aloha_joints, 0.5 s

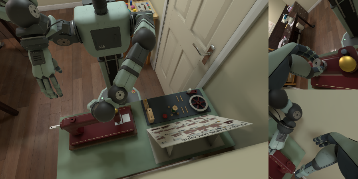R joints 161 38 65 111 78 -24 -21, 437 -186 478, 0 0 -100, 100 0 0, 81, tips 13 -10 103, 18 89 104, 3 90 105, -11 90 102. L joints 114 -12 40 54 -9 -80 -104, 465 -103 248, 0 0 -100, 83 55 0, 21, tips 16 -22 104, 20 -56 105, 5 -56 106, -9 -36 47. Torso joints 782. Base. Camera 750 -7 849, -52 13 -85, 24 97 0
[1.986, -0.216, 0.705, 0.941, -0.159, -1.388, -1.816, 0.27, 0.016, -0.022, 0.104, 0.020, -0.056, 0.105, 0.005, -0.056, 0.106, -0.009, -0.036, 0.047, 2.815, 0.663, 1.130, 1.934, 1.357, -0.412, -0.359, 1.00, 0.013, -0.010, 0.103, 0.018, 0.089, 0.104, 0.003, 0.090, 0.105, -0.011, 0.090, 0.102, 0.782, 0.000, 0.000, 0.000]

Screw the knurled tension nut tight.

[1.986, -0.217, 0.705, 0.940, -0.159, -1.389, -1.816, 0.38, 0.014, -0.018, 0.104, 0.020, -0.061, 0.105, 0.005, -0.061, 0.106, -0.009, -0.034, 0.052, 2.815, 0.663, 1.130, 1.934, 1.357, -0.412, -0.359, 1.00, 0.013, -0.010, 0.103, 0.018, 0.089, 0.104, 0.003, 0.090, 0.105, -0.011, 0.090, 0.102, 0.782, 0.000, 0.000, 0.000]
